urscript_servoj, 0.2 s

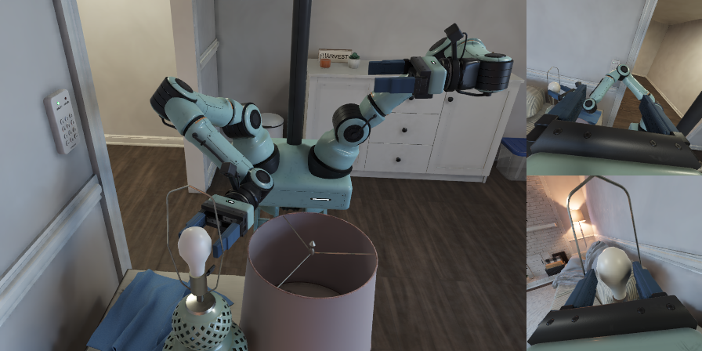R joints 21 44 45 111 21 -85 122, 569 -175 1044, 93 -37 0, -37 -93 0, 64. L joints -87 -25 -75 92 40 84 96, 301 155 1287, -4 -100 -7, -100 4 6, 94. Torso joints 317. Camera 1123 -27 1511, -86 -5 -50, -7 100 1
servoj([0.3729, 0.7754, 0.7927, 1.9369, 0.3631, -1.4891, 2.1321]) # right
rq_move(83) # right
servoj([-1.5234, -0.4427, -1.3158, 1.5988, 0.7042, 1.4619, 1.6789]) # left
rq_move(0) # left
set_torso([0.317])

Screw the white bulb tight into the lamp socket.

servoj([0.3789, 0.7733, 0.7917, 1.9288, 0.3552, -1.4685, 2.1324]) # right
